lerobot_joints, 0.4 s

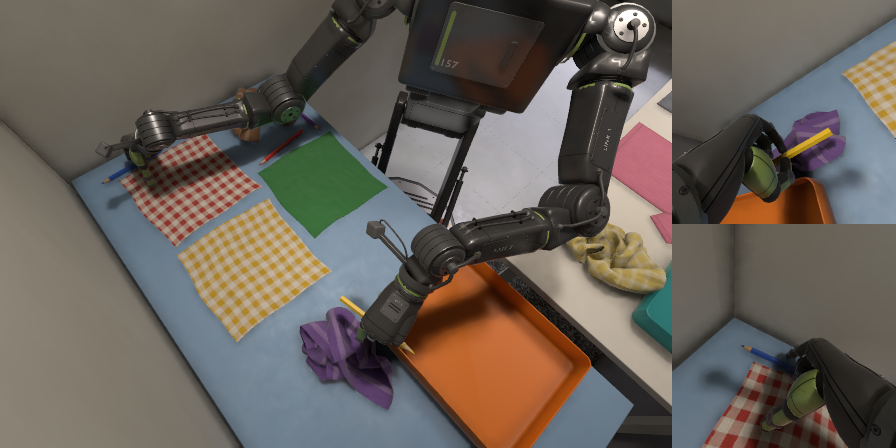R joints 23 31 35 64 -23 -80 84, 375 -718 28, 23 -13 -96, -52 -86 -1, 68, tips 15 -9 124, 15 103 125, 6 44 74, -10 40 66, -22 39 59. L joints 62 6 -64 71 35 -70 37, 596 -47 121, -1 0 -100, -93 36 1, 0, tips 18 -35 107, 19 -56 108, 6 -44 64, -10 -42 58, -22 -41 52. Torso joints 440. Base. Camera 778 -105 830, -46 -9 -88, -30 95 5
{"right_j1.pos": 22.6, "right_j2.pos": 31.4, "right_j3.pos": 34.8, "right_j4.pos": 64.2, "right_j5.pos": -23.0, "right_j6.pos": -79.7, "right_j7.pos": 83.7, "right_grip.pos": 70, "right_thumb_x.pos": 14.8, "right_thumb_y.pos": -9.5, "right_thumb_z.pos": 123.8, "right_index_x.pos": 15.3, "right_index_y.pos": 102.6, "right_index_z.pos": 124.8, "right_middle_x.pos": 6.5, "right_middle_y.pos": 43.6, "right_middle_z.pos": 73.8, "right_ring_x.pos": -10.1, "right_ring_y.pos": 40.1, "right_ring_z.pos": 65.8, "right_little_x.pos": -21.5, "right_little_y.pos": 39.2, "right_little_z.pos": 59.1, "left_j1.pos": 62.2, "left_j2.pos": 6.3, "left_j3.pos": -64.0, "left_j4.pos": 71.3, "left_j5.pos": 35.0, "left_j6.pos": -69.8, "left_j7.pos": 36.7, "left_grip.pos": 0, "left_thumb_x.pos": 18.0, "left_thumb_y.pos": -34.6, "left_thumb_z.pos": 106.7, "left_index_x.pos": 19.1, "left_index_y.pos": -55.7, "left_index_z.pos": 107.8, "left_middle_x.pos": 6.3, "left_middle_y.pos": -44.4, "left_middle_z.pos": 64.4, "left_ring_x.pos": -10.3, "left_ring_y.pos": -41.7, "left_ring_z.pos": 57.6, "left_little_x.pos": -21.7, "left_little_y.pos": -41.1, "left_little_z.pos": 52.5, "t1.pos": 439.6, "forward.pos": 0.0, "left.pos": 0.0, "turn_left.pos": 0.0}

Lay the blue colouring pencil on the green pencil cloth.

{"right_j1.pos": 22.5, "right_j2.pos": 31.8, "right_j3.pos": 35.1, "right_j4.pos": 63.5, "right_j5.pos": -22.7, "right_j6.pos": -79.1, "right_j7.pos": 83.5, "right_grip.pos": 43, "right_thumb_x.pos": 15.0, "right_thumb_y.pos": 8.3, "right_thumb_z.pos": 116.9, "right_index_x.pos": 15.8, "right_index_y.pos": 81.6, "right_index_z.pos": 112.2, "right_middle_x.pos": 6.5, "right_middle_y.pos": 43.6, "right_middle_z.pos": 73.9, "right_ring_x.pos": -10.1, "right_ring_y.pos": 40.1, "right_ring_z.pos": 65.4, "right_little_x.pos": -21.2, "right_little_y.pos": 39.3, "right_little_z.pos": 58.9, "left_j1.pos": 62.2, "left_j2.pos": 6.3, "left_j3.pos": -64.0, "left_j4.pos": 71.3, "left_j5.pos": 35.0, "left_j6.pos": -69.8, "left_j7.pos": 36.7, "left_grip.pos": 0, "left_thumb_x.pos": 18.5, "left_thumb_y.pos": -38.6, "left_thumb_z.pos": 104.9, "left_index_x.pos": 19.7, "left_index_y.pos": -51.7, "left_index_z.pos": 105.5, "left_middle_x.pos": 6.3, "left_middle_y.pos": -44.4, "left_middle_z.pos": 64.4, "left_ring_x.pos": -10.5, "left_ring_y.pos": -41.9, "left_ring_z.pos": 57.3, "left_little_x.pos": -21.1, "left_little_y.pos": -40.2, "left_little_z.pos": 53.3, "t1.pos": 439.6, "forward.pos": 0.1, "left.pos": 0.0, "turn_left.pos": 0.0}
